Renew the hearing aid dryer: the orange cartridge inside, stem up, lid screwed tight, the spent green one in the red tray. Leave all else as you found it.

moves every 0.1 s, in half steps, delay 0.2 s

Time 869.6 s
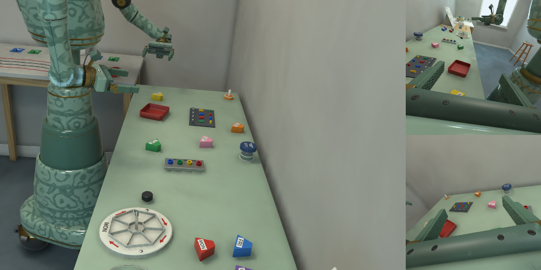C526 R452610566588517545544512411110e402530526 L458626705493516401400500507110e410571739

hold
R500498500 L500498500
Le482520499
Re508500497 Le470534500
Re510500497 Le466542503
Re514500497 L500498500e466544503
R500498500e518500499 Le466548505
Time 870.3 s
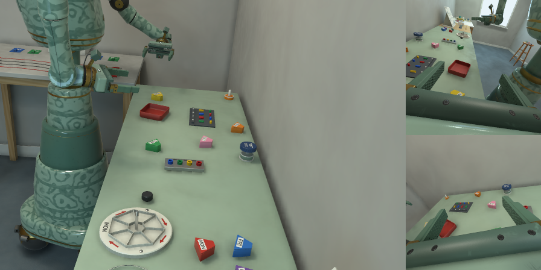C526 R453610566587517545544512411110e403530526 L458626705493516402400500507110e407574739

Re522500498 Le468550506
Re524500500 L498498500498500500500e471552508
Re528500502 Le473552508
Re530502504 L500496500e477552510
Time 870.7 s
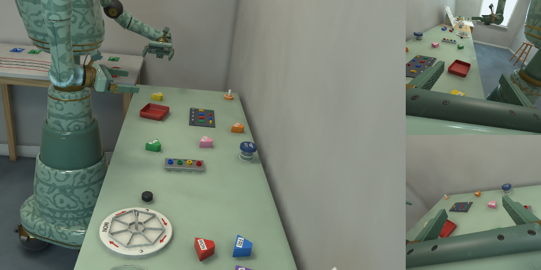C526 R452610566587517545544512411110e406530525 L458626705493516402400500507110e400584740

Re533502506 Le479550512
Re533502508 L500498500e483548513
R500498502e531504508 Le485546513
Re531504510 Le487546513
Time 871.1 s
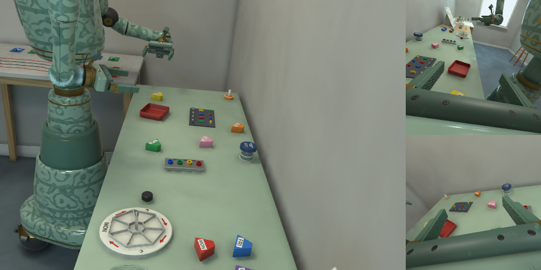C526 R452610566587517545544512411110e413530526 L458625705493516402400500507110e394595742

Re531506512 Le489546513
Re531506514 Le491546513
Re527506514 Le493544515
R500500500e527508514 Le495542514
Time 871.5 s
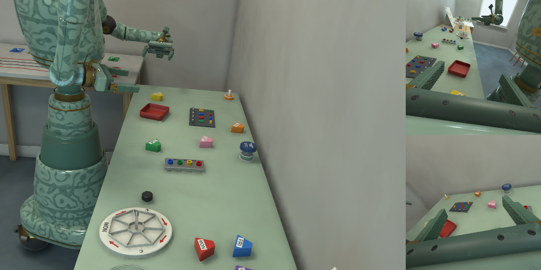C526 R452610566587517545544512411110e421531529 L458626705493516402400500507110e391607746

Re525508514 Le497540512
R500500500e519506513 L500500502e499534510
Re513506509 Le499526510
Re511506507 Le501520508
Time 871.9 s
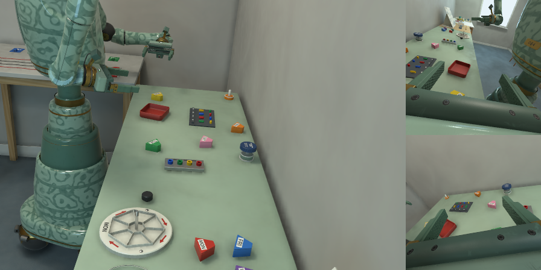C526 R452610566587517545544512411110e426532531 L458626705493516402400500507110e390614748

hold
R500502500e504504504 Le500510502
L498502500
hold
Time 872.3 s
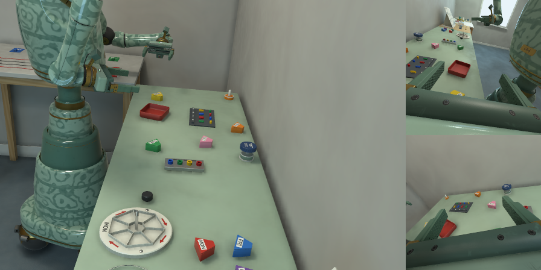C526 R452610566588517545544512411110e428533533 L458626705493516402400501507110e389618749

L500500500
hold
hold
B500499499
B501493493
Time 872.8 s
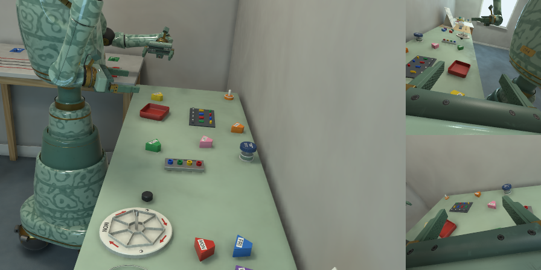C526 R452610566588517545544512411110e428533533 L458626705493516401400501507110e389619750

B501484485
B502475475
B502467467
B503459460
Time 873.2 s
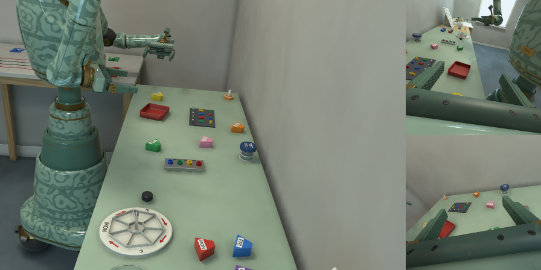C526 R451610560589517543541512410110e425533525 L460626699491516402400501510110e395619743

B503454455
R500500498 B503451451
B502449449
B502448449
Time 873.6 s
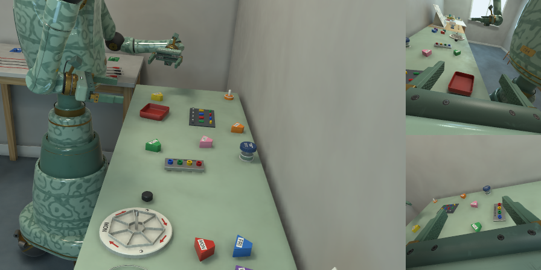C526 R445610538593517533532512406110e416533508 L468626675480516403402501520110e407619727

B502450451
B503454454
B503458459
B502465466
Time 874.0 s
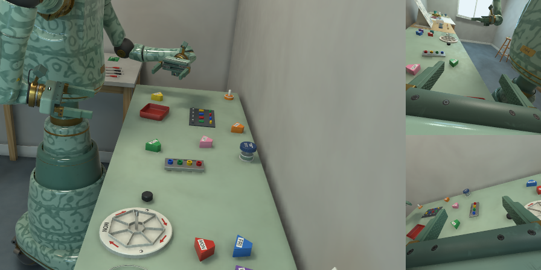C526 R431610507597517519517512402110e399533482 L475626639466516407406500534110e422619701

B501473474
B501483482
B501491491
B503494493
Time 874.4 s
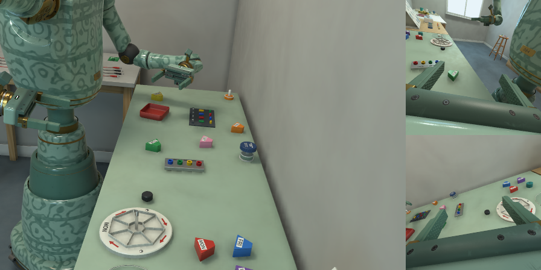C526 R419610486598517509507513401110e385533465 L477626613457516411410500544110e430619680

B508486485
B514474472
B519462459
B522453449
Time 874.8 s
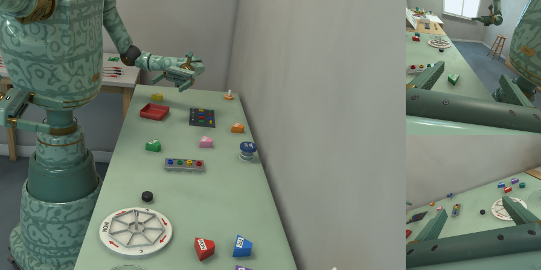C526 R416609482598517506504512401110e381533461 L478626607454516413412501547110e433619674

B525446443
B527443439
B527443439
B526445441
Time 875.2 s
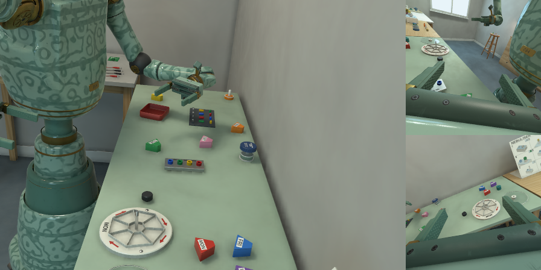C526 R405610457598517492490512401110e366533441 L483626571442516420419501559110e448619645

B523450447
B520459455
B516469466
B510480479
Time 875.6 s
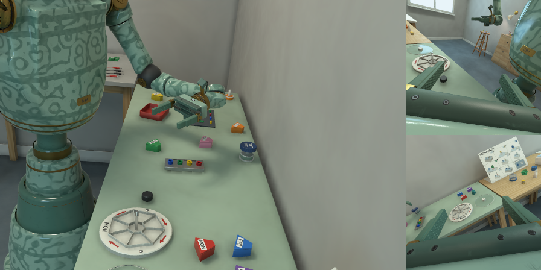C526 R386610429595517475473513405110e345533421 L482626528429516431431500572110e461619608

B504492491
hold
hold
hold
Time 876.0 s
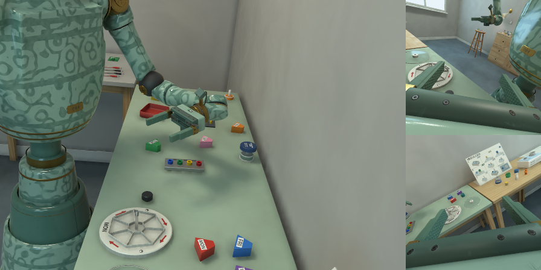C526 R376610418593517469466513407110e336533414 L480626511424516437436500577110e464619592

hold
hold
hold
hold
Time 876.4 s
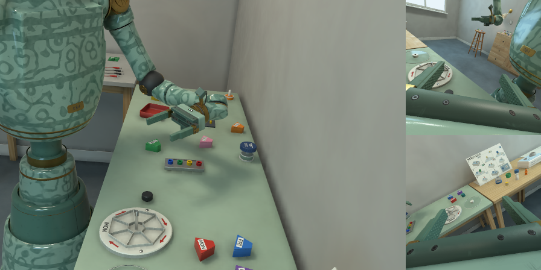C526 R376610419593517468466512407110e336533414 L480626512425516436436500577110e464619592

hold
R500500500500500500475 L500500500500500498470
R509502507498498500500 L504500506503500492500
R519504517496496498500 L511500511507502483500
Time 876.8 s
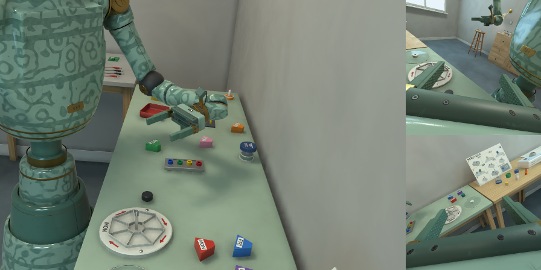C526 R376610419593517468466512407110e336533414 L480626512424516436436501577110e464619592

R536506529494494498500 L517500515510502473500
R549510538492492499500 L521500516512502467500
R562514548490490499500 L524500520513502465500
R568516553490488497500 L524500520513504465500e517488513
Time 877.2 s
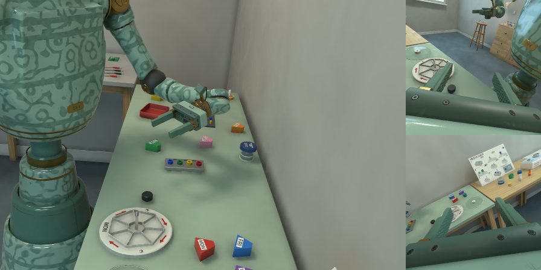C526 R381611423594515470469510406085e335535414 L482626514426527438437505577080e467618594

R570516555490486497500 L524500520513504463500
R570516555490486499500 L524500520513502465500
R570516557488486499500 L526500522513502465500
R570516557488486499500 L526500522513504465500
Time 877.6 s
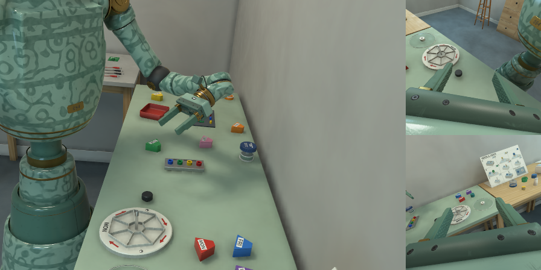C526 R395614433597511477476503403085e331544414 L487626518436551443440513579080e471615597

R570516557488486499500 L526498520513504463500e513488509
R568516557490486497500 L526498520513502465500e509492507
R568516557490486497500 L526498520513502465500
R570518557488486499500 L528498520513502465500
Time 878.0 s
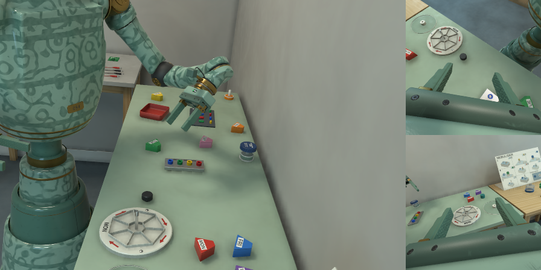C526 R410618445599508485485495401085e321559420 L493626522451572450446520582080e474612600

R572518557488486499500 L530496522513502465500
R572518557488486499500 L530496522511504465500
R570518557490486499500 L528496522511504465500e502496506
R568518557490486499500 L528496522513502465500
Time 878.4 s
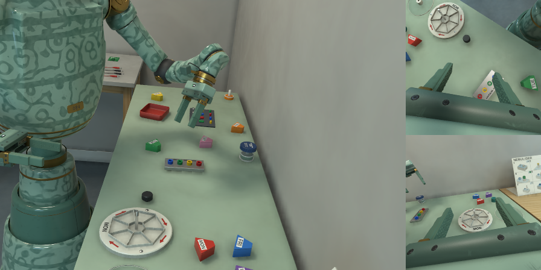C526 R425621456600504493494486401085e315581431 L499625527471586459453525585080e477610602

R571518559488486499500 L530496522513502465500e511486515
R571518559488486499500 L532496522513504465500e513482519
R570518557490486499500 L532496524513504465500
R570518557490486499500 L534496524513506465500
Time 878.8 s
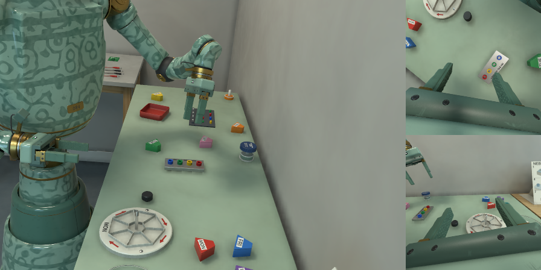C526 R440625468600502502503478403085e322599440 L505624531494594468462528588080e478608605

R570520557488486499500 L536496525515506465500
R571520559488486499500 L540498527515506465500
R569520559488486499500 L544502531516508467500e482514503
R569520559488486499500 L551506534516512469500e478518504
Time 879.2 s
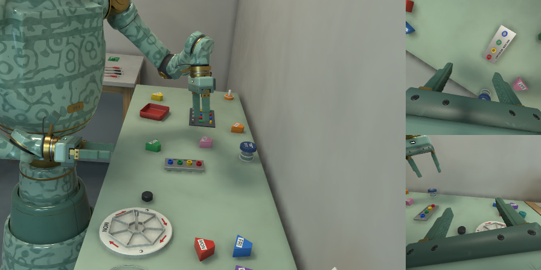C526 R455628480599501511511469405085e335612446 L512623536518596478473527592080e479606607

R568520557490486499500 L559512538516516473500
R570520555490488499500 L567522541517520481500
R570520557488488499500 L571534543516524495500
R568520557488486499500 L569544543515526509500
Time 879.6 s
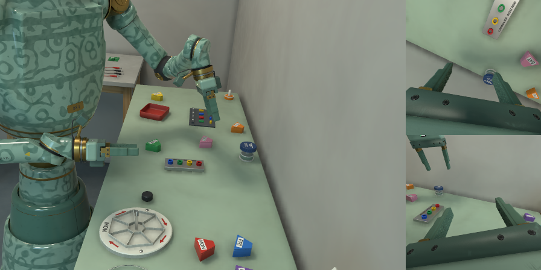C526 R469632492598500521519461410085e350620452 L523625544537592486486520597080e475609609

R568520557488486499500 L565550539513526519500
R568520557488486499500 L563550537514524523500
R568520555488486497500 L561550536512524525500
R568520555488488497500 L559548536512524525500
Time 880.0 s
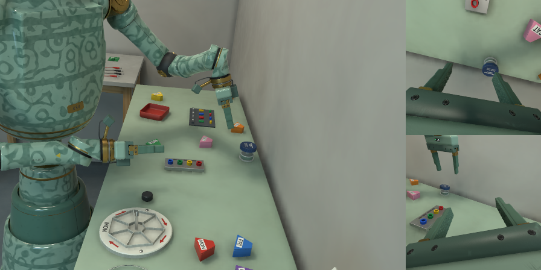C526 R484636504596501529526453416085e367623457 L538633552531595490504509600080e478606611

R564518549490488499500 L559548536512524525500
R553516544492490501500 L557544534510522525500
R540512531492492501500 L544534527507518519500
R526508522494494498500 L529524518507514514500
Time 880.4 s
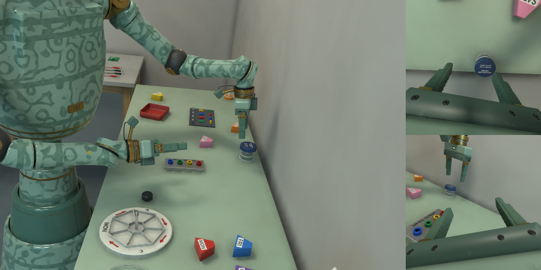C526 R499640515593502537532446422085e386621460 L551644560512599496520502598080e485601604

R511504511 L515510509
hold
hold
hold
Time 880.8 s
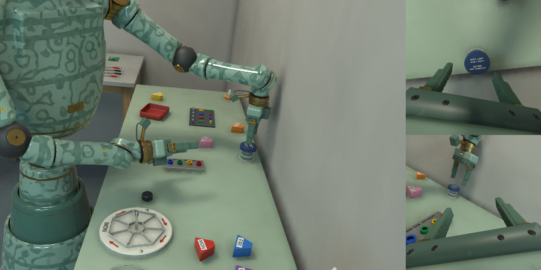C526 R505642520591502541535442426085e396617462 L558650565500600500530500595080e492595595

R500500498 L496512506
L495524512
L495536512
L497542508
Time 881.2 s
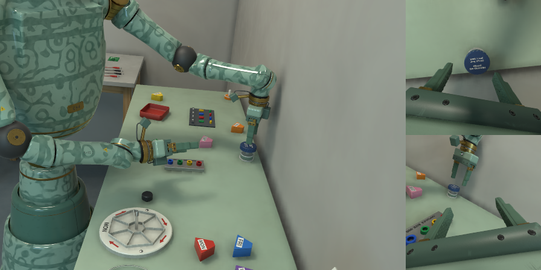C526 R505642520591503541535443426085e396617462 L558651565500600500530500595080e491595595

L496542504
L498534500
L500518500
hold
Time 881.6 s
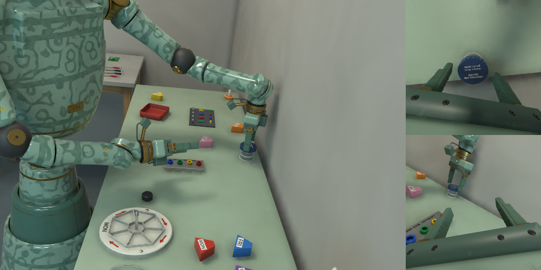C526 R505642520591503541535443426085e396617462 L557659567500600500530500595080e490597595

hold
L498498500500500500460
L498500500500500500460
L500500500500500500460
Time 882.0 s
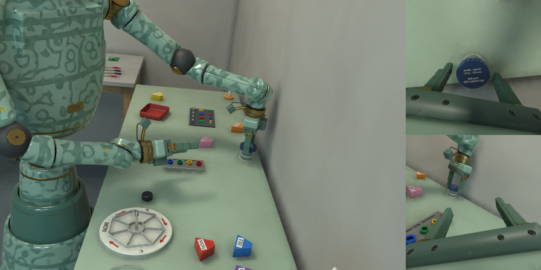C526 R505642520591503541535443426085e396617462 L557662567500600500530500595080e490597594

L500500500500500500490
L500500500500500500490
L498500500500500500490
hold
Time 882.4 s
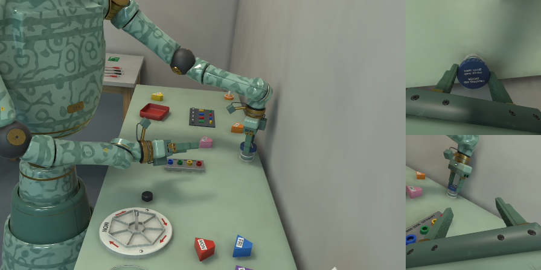C526 R505642520591503541535443426085e396617462 L557662567500600500530500595059e490597594

hold
hold
L500500500
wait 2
L500484500
L500464500
L498436500
L494416494498500500500
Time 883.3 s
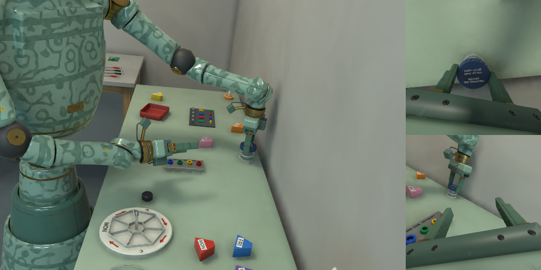C526 R505642520591503541535443426085e396617462 L557661567500600500530500595059e490597594

L476412480490502497500
L457424459483502493500
L436450443477504492500
L423474430471504490500
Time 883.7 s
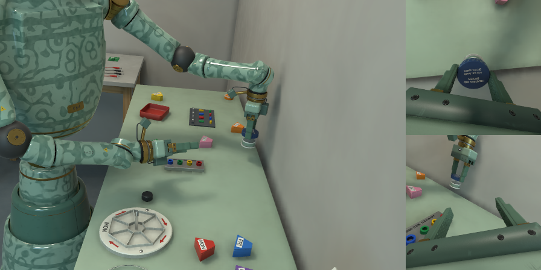C526 R505642520591503541535443426085e396617462 L555645565502600497530502595059e490596600

L418490426467504488500e446546530
L416494424467504488500e439550521
L416494422467504488500e439550513
L418494424469504486500e436548507
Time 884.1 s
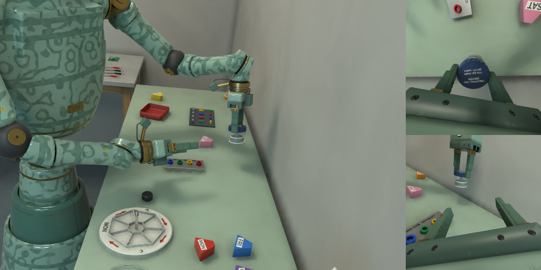C526 R505642520591503541535443426085e396617462 L541638552510597479534517593059e481604608

L422492428469504486500e436544501
L429492435471504488500e438540497
L444494450479504492500e449530494
L461496467486504495500
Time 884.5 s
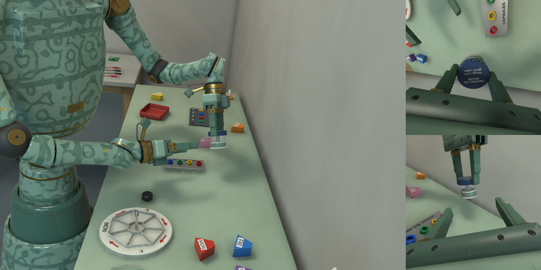C526 R505642520591503541535443426085e396617462 L522637534519587455540535585059e464616609

L481498483
hold
hold
hold
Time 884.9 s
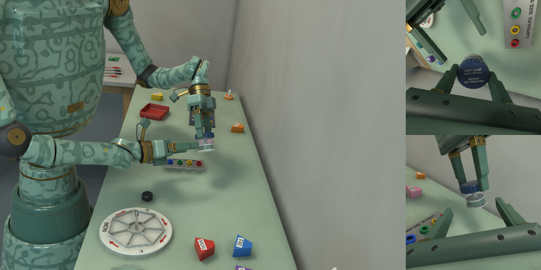C526 R505642520591503541535443426085e396617462 L515637528521582447543541581059e460618609

R515498507 L500498500503520486500
R531500512 L500498500510542471500
R550500518 L500500502517564457500
R558500522 L500500502518576450500e518484521
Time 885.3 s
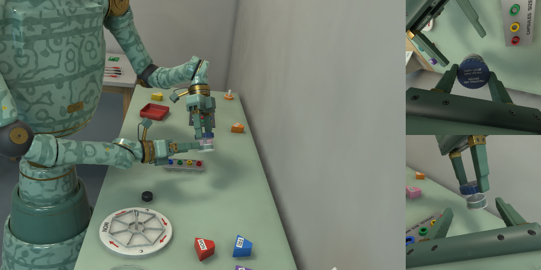C526 R507642521591502541535443426085e397617463 L515637528521582447553536577059e460618609

R554498520 L498500500517570455500
R541500515 L498498500513554465500
R521500508 L498498500506530479500
R506500502
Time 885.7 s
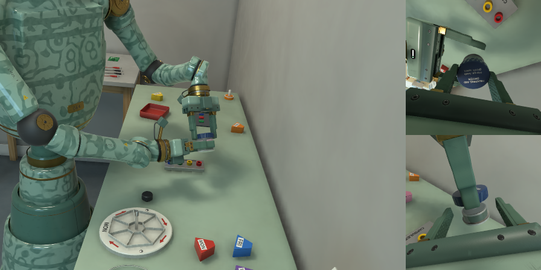C526 R518642525591502541535442426085e409611470 L515637528521582447590504543059e464615613

hold
R498500500500500500460
R498500500500500500460 L500498500
R500500500500500500460
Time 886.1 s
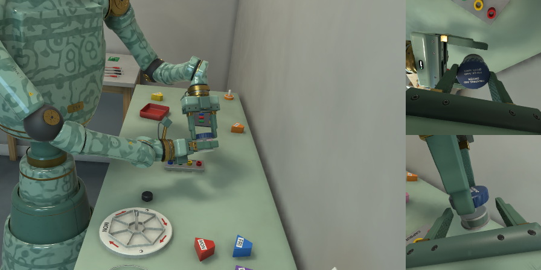C526 R520642525591503541535443426085e412609472 L515637528522582447594498535059e464614615

R500498500500500500460
R498498500500500500490 L500498500500500500500
R498498500500500500490
R498500500500500500490
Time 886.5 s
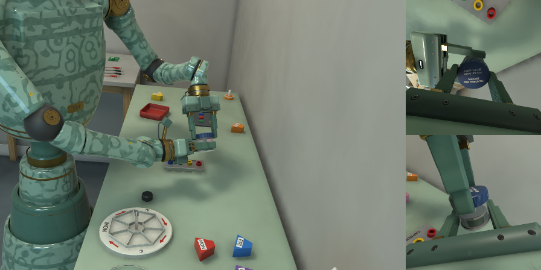C526 R520642525591503541535443426051e412609472 L515637528522582447594498535059e465614615

hold
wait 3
L500498500495480512500
L500498500490458527500
L500498498483434543500e482518479
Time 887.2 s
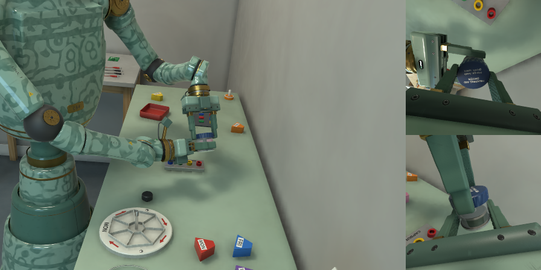C526 R520642525591503541535443426051e412610472 L515637528521582447593499536059e465614615

L500498498480418554500
L500498500478410558500e476524470
L500496500476408560500
L500496500476410560500
